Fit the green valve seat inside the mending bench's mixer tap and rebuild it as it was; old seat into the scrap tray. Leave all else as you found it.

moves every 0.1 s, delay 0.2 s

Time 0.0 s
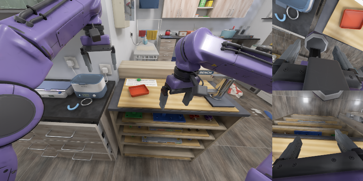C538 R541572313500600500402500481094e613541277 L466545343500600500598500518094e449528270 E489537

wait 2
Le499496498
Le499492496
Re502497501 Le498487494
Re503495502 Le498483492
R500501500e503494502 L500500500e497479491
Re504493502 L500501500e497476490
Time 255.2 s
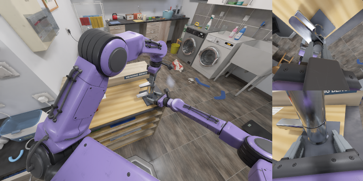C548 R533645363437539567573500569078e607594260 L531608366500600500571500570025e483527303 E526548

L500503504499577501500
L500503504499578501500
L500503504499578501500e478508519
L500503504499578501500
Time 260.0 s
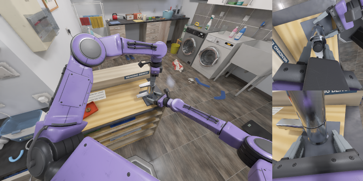C548 R533646363437539567573500569078e607594259 L531609365500600500514500401035e467534317 E526548

L501502504500423500500e518490484
L501502504500423500500e518492484
L500502504500423501500e519492484
L501502504500423500500
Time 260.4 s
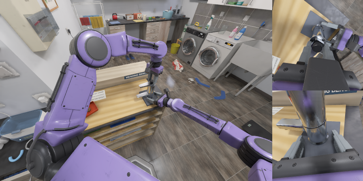C548 R533645363437539567573500569078e607594259 L531609365500600500582500443035e472530312 E526548

L501502503500422500500
L501502503500422500500
L501501503500422500500
L501502504500423500500
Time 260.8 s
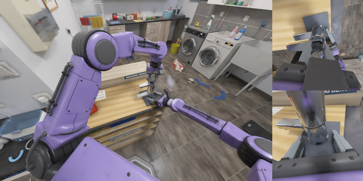C548 R533646363437539567573500569078e607594260 L531609365500600500597500523035e478528307 E526548

L501502504500423500500
L501502504500425500500
L501502503500429500500
L500502503500449500500
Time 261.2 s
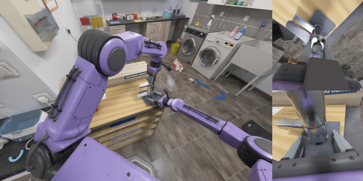C548 R533646363437539567573500569078e607594260 L531609366500600500549500587035e485528302 E526548

L500502503500470500500
hold
hold
hold
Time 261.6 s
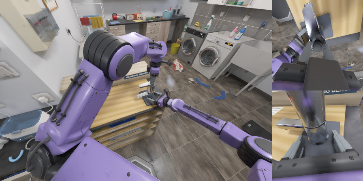C548 R533646363437539567573500569078e607594260 L531609366500600500505500600035e488528299 E526548

hold
L501502503499522500485
L501502503499543500500
L501503503499563500500
